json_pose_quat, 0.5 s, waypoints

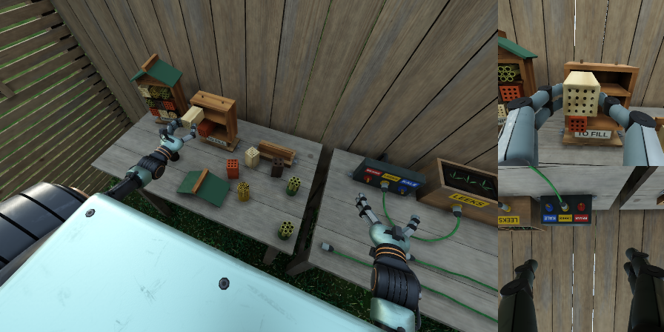R 478 -265 240, 96 -8 -28, 6 100 -7, 126, tips 0 -75 146, 12 74 147, -12 74 147. L 556 502 226, 100 1 2, 1 -100 0, 44, tips 0 31 145, 12 -30 147, -12 -30 146. Base. Camera 117 30 784, 52 22 -83, 40 -92 0
{"right": {"position": [0.478, -0.265, 0.240], "rotation": [0.600, 0.003, 0.799, -0.046], "gripper": 0.126, "thumb": [0.000, -0.075, 0.146], "index": [0.012, 0.074, 0.147], "middle": [-0.012, 0.074, 0.147]}, "left": {"position": [0.556, 0.502, 0.226], "rotation": [0.005, -0.700, -0.004, -0.714], "gripper": 0.044, "thumb": [0.000, 0.031, 0.145], "index": [0.012, -0.030, 0.147], "middle": [-0.012, -0.030, 0.146]}, "base": [0.000, 0.000, 0.000]}

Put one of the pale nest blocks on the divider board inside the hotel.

{"left": {"position": [0.598, 0.505, 0.226], "gripper": 0.029, "thumb": [0.000, 0.007, 0.137], "index": [0.012, -0.011, 0.142], "middle": [-0.012, -0.011, 0.141]}}
